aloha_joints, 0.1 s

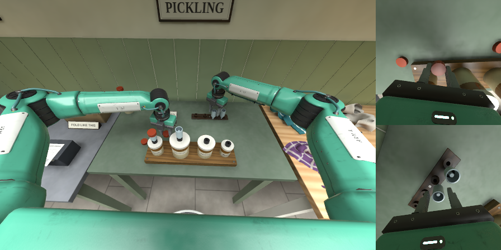R joints 84 24 -92 70 -94 83 -91, 716 -139 64, 1 0 -100, -68 -73 0, 46. L joints 87 37 -97 110 -95 83 -119, 527 127 81, 0 0 -100, -23 -97 0, 36. Torso joints 599. Base. Camera 135 3 588, 67 2 -75, 3 -100 0
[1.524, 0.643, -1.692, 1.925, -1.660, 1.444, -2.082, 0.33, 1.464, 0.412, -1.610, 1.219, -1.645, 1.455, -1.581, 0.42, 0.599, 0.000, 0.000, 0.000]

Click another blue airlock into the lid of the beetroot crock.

[1.524, 0.643, -1.692, 1.925, -1.660, 1.444, -2.082, 0.27, 1.464, 0.410, -1.610, 1.216, -1.644, 1.456, -1.573, 0.21, 0.599, 0.000, 0.000, 0.000]
